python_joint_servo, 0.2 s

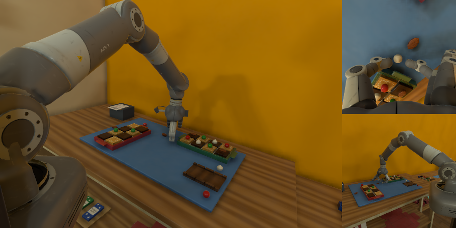R joints 22 56 -14 71 -2 63 -46, 654 -342 25, 1 0 -100, 98 -17 1, 31, tips 0 -28 158, 30 119 162, 0 26 160, -30 125 157. Torso joints 711. Base. Camera -200 -232 437, 94 -10 -32, -8 -99 9
arm.servo_j([0.379, 0.983, -0.253, 1.236, -0.029, 1.102, -0.804])
arm.gripper.move(0.031)
arm.move_thumb(0.000, -0.028, 0.158)
arm.move_index(0.030, 0.119, 0.162)
arm.move_middle(0.000, 0.026, 0.160)
arm.move_ring(-0.030, 0.125, 0.157)
torso.move(0.711)
base.move(0.000, 0.000, 0.000)

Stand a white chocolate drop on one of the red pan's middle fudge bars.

arm.servo_j([0.380, 0.995, -0.250, 1.234, -0.024, 1.089, -0.800])
arm.move_index(0.030, 0.124, 0.157)
